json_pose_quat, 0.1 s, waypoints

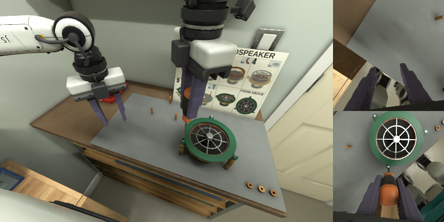R 388 28 252, 0 0 -100, -83 -55 0, 29. L 380 266 150, 0 0 -100, 66 -75 0, 49. Base. Head 15 45. Camera 148 22 476, 68 18 -71, 26 -97 0
{"right": {"position": [0.388, 0.028, 0.252], "rotation": [0.002, 0.881, -0.473, 0.000], "gripper": 0.029}, "left": {"position": [0.380, 0.266, 0.150], "rotation": [0.001, 0.936, 0.351, 0.001], "gripper": 0.049}, "base": [0.000, 0.000, 0.000], "head": [0.263, 0.785]}

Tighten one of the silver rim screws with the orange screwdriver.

{"right": {"position": [0.389, 0.029, 0.254], "rotation": [0.002, 0.969, -0.245, 0.001], "gripper": 0.020}, "head": [0.258, 0.784]}
